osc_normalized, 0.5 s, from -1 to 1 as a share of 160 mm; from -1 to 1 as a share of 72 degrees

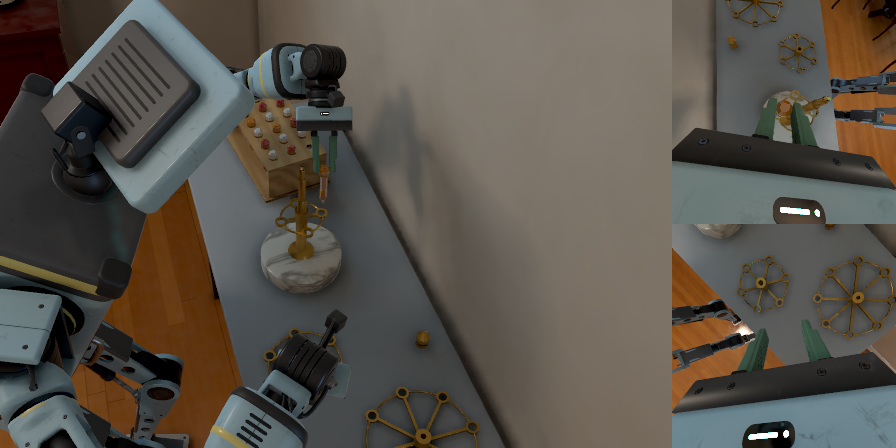R 478 -170 222, 9 42 -90, 98 -21 -1, 46. L 467 283 277, 6 -64 -77, -99 -10 0, 21. Base. Camera 481 -730 1220, 1 67 -74, 100 3 5

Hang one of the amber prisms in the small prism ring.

[0.000, 0.000, 0.000, 0.000, 0.000, 0.000, 0.16, 0.005, -0.046, -0.080, -0.006, -0.002, -0.005, 1.00, 0.000, 0.002, 0.000]
